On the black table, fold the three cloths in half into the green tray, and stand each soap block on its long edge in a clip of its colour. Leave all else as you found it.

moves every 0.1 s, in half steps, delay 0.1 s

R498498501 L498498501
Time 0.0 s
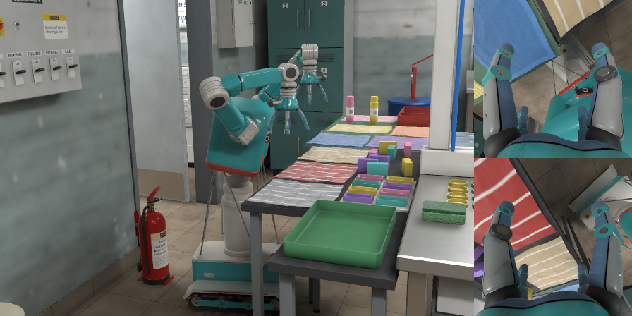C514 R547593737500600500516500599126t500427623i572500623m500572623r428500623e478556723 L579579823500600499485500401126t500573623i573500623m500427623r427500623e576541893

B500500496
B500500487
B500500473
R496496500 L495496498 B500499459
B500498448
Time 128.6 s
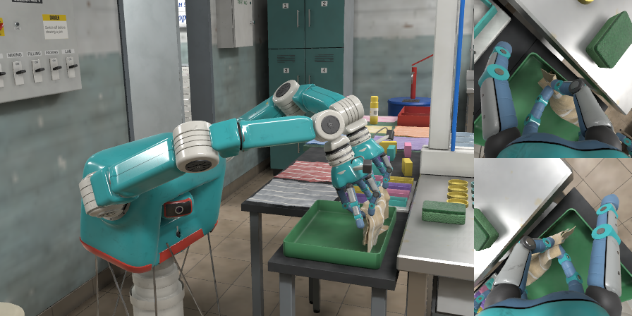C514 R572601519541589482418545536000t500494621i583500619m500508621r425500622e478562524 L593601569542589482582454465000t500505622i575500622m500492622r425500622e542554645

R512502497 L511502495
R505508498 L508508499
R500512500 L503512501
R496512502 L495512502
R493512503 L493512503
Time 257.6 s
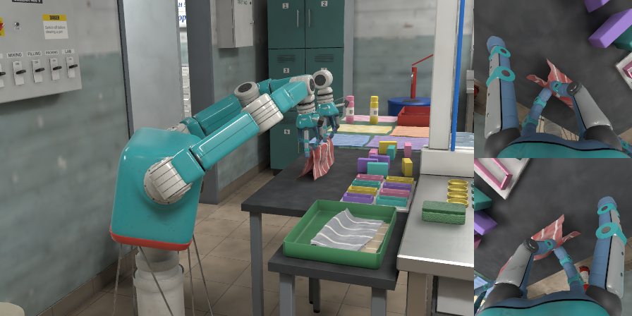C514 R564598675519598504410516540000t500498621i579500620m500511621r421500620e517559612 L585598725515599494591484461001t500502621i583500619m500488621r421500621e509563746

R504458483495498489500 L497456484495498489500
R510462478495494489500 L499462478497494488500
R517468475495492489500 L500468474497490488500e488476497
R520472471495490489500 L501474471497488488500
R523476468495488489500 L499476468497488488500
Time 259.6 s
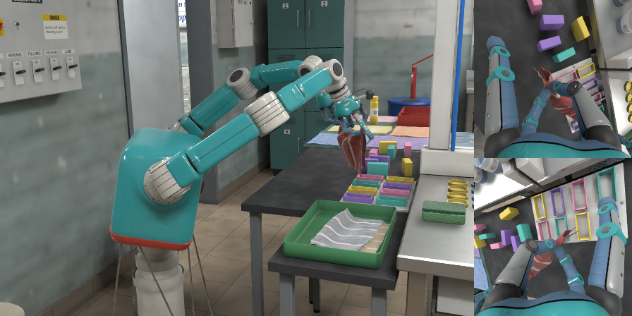C514 R596579638551585511415552489000t500498621i579500620m500511621r421500620e519555584 L589579689551585509585448511001t500502622i583500619m500488621r421500621e505549726

R528492468499486494500 L500492470501486493500
R522492475498488495500 L500492476499488494500
R516494482498492495500 L501494482500490496500
R511494486498494496500 L499494487501494497500
R507496490499496498500 L498496490499496498500
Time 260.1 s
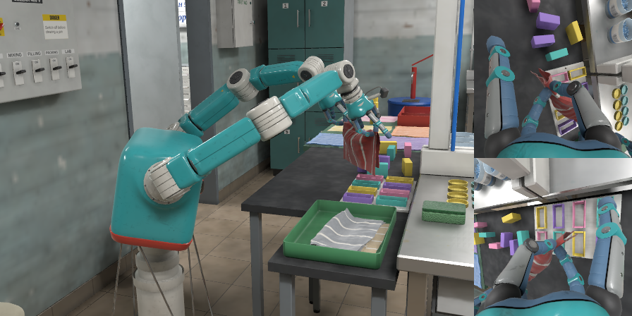C514 R604577630555582515421557478000t500498621i579500620m500511621r421500620e521557580 L590577682555582515579443522001t500502622i583500619m500488621r421500621e505549717

R503496497 L498496495499498498500
hold
R497496499
hold
hold
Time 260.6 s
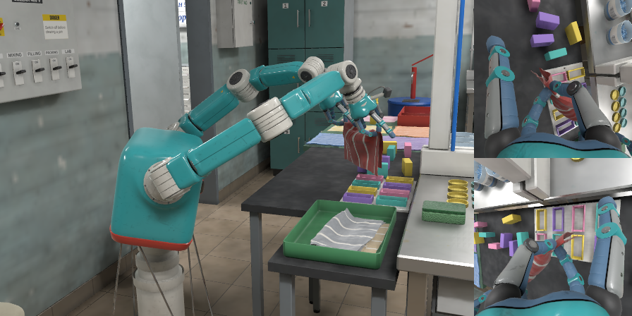C514 R605577629555582516421557477000t500498621i579500620m500511621r421500620e521558580 L590577681555582516578443523001t500502622i583500619m500488621r421500621e505549715

hold
hold
hold
hold
hold
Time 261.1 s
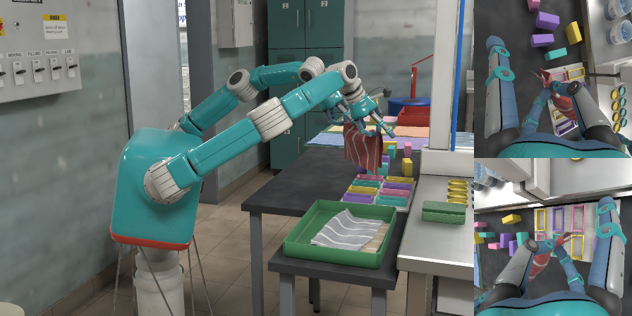C514 R605577629555582516421557477000t500498621i579500620m500511621r421500620e521558580 L590577681555582516578443523001t500502622i583500619m500488621r421500621e505549715

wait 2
B500500499
B500500493
B500500482
L497496499 B500500469
R498496496 L498496496 B500499458
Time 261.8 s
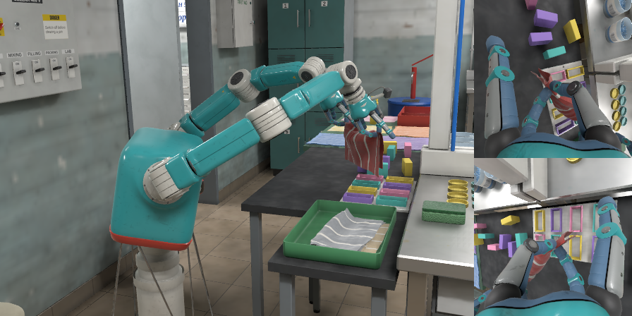C514 R605577626555582515421557478000t500498621i579500620m500511621r421500620e519558578 L590577678555582515579443522001t500502622i584500618m500488621r421500621e506549714

R498496496 L498496496 B500497448
R498498496 B500495440
L499498498 B500493435
B500490431
R500498500 L502498499 B500487428
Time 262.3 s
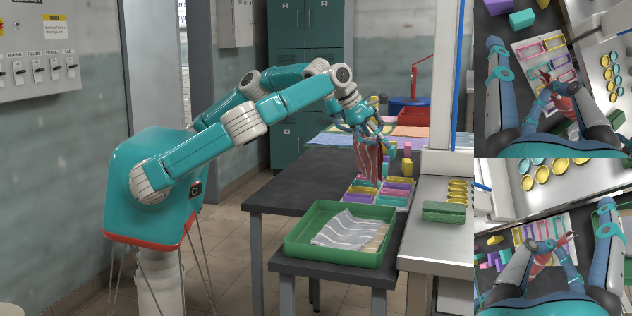C514 R595577592557582503418557495000t500498621i579500620m500511621r421500620e502558563 L592577646557582504582443505001t500502622i584500618m500488621r421500621e517549699

B500484429
R499498498 L499498498 B499481433
B498478438
L499496503 B498475439
B498472442
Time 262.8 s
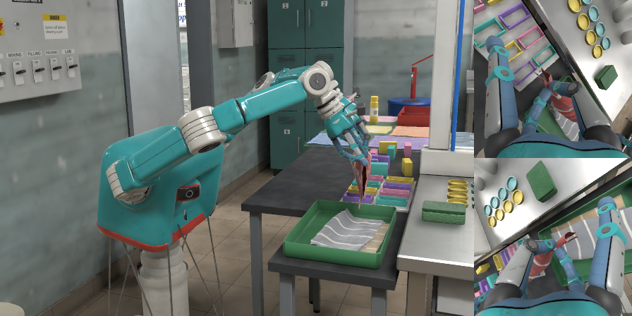C514 R574577552556582488420557517000t500498621i579500620m500511621r421500620e477558549 L586577605556582488580443483001t500502622i584500618m500488621r421500621e528550676

B498469451
B499467457
R497494503 B500465463
L496496502 B501464477
B502463487
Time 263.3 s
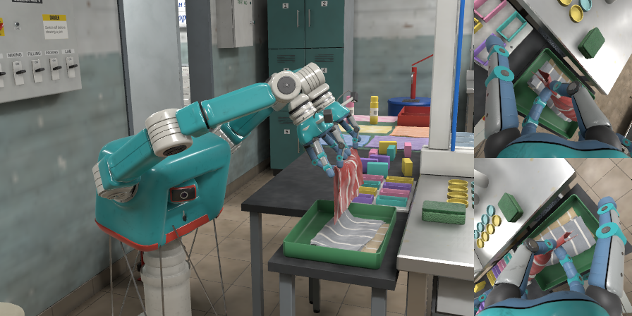C514 R556577531553582479424557531000t500498621i579500620m500511621r421500620e460558545 L576577581553582479576443469001t500502622i584500618m500488621r421500621e531550661

hold
R497496499
R501498502
hold
L499496503
